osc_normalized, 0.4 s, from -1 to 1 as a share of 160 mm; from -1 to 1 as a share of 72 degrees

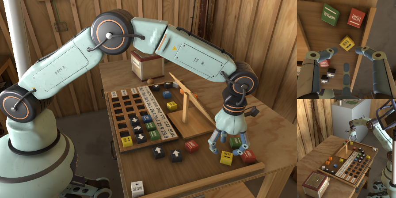R 556 -241 85, 0 0 -100, -42 -91 0, 52, tips 0 -34 147, 30 17 147, -30 17 147. Base. Camera 200 -645 586, 21 82 -53, 96 -27 -4

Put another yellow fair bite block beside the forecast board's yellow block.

[0.049, -0.009, -0.079, 0.001, 0.005, -0.002, 0.26, 0.000, 0.000, 0.000, 0.000, 0.000, 0.000, 0.000, 0.000, 0.000, 0.000, 0.000, 0.000]
